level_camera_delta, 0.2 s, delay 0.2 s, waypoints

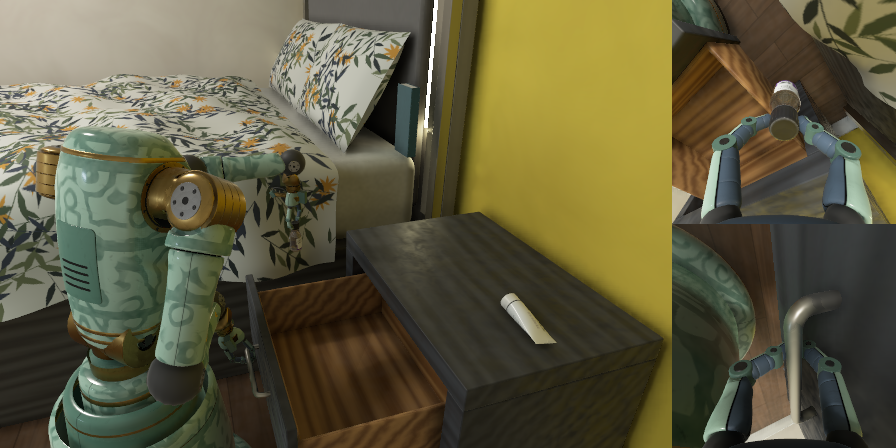R -203 734 802, 38 92 3, 89 -38 27, 0, tips 0 3 92, 0 6 97. L -112 538 1110, 0 100 -1, 40 1 92, 16, tips 0 14 95, 0 -13 95. Camera 1180, 0 44 90, 100 0 0

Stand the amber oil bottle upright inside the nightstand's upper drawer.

R493494500500500500501t500520480i500463457 L499500500500500500486t500472482i500538465
